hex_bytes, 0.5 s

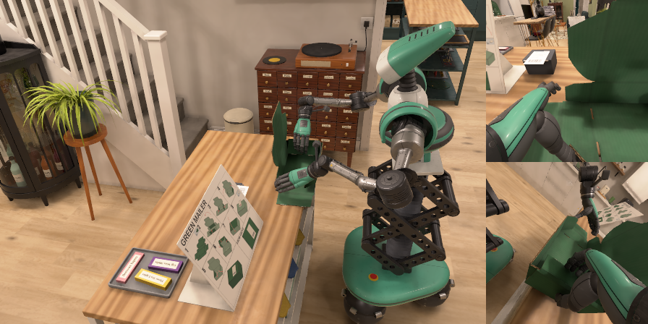R 235 1028 1669, -2 100 -5, -23 -5 -97, 54, tips 15 14 124, 21 83 125, 4 85 124, -13 80 121, -27 80 109. L 157 1037 1406, -4 84 54, 99 -3 12, 96, tips 14 37 106, 21 -129 107, 4 -130 108, -13 -131 105, -30 -124 84. Base. Camera 1884, -4 55 84, 100 6 0

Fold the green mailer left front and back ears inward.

80080080080080080096380080080080080080080080080080080080080080080090181A89C69F7F3A2C00080A7F380D800800800800800800800800800800800800800800800
